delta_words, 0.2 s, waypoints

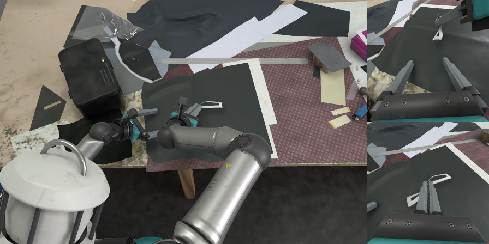R -24 958 532, 33 60 73, 90 2 -43, 2. L -153 992 505, 68 58 45, 55 1 -84, 80. Camera 1788, -7 89 45, 100 7 0

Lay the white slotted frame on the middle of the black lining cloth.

R left 4 down 22 tipaway 0 open 3 L left 1 down 4 tipleft 1 open 1
